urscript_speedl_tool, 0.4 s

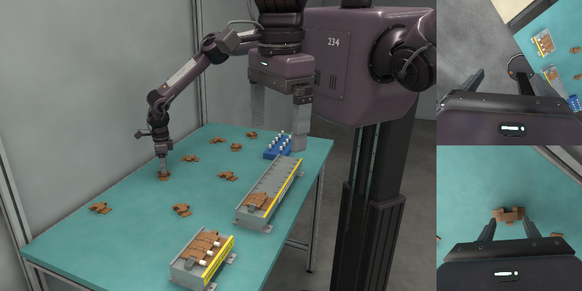R -243 643 1247, 0 100 0, -12 0 99, 58. L 86 202 510, 0 100 0, -39 0 92, 110. Base. Camera 684, -1 41 91, 100 3 0

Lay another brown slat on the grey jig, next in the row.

speedl(in_tool([0.002, 0.000, 0.057, 0.00, -0.01, 0.00]), a=5) # right
rq_move(185) # right
speedl(in_tool([0.000, 0.000, 0.000, 0.00, 0.00, 0.00]), a=5) # left
rq_move(0) # left
set_base([0.000, 0.000, 0.000])
